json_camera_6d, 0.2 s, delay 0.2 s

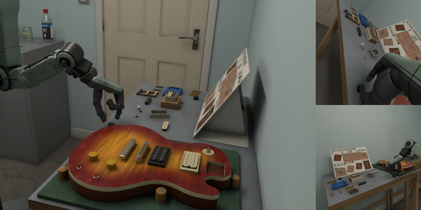R -175 41 1046, 7 98 19, 86 -15 49, 18, tips 19 30 149, 20 82 150, 8 52 89, -14 49 79. Base. Camera 498, 5 -92 -39
{"arm": {"position": [-0.175, 0.041, 1.046], "rotation": [-0.509, -0.130, 0.851, 0.858, -0.155, 0.489], "gripper": 0.018, "thumb": [0.019, 0.030, 0.149], "index": [0.020, 0.082, 0.150], "middle": [0.008, 0.052, 0.089], "ring": [-0.014, 0.049, 0.079]}, "base": [0.000, 0.000, 0.000]}

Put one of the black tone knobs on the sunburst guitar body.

{"arm": {"position": [-0.173, 0.062, 1.052], "rotation": [-0.508, -0.129, 0.852, 0.859, -0.155, 0.489], "gripper": 0.019, "thumb": [0.019, 0.030, 0.149], "index": [0.020, 0.083, 0.150], "middle": [0.008, 0.052, 0.089], "ring": [-0.014, 0.048, 0.079]}, "base": [0.000, 0.000, 0.000]}
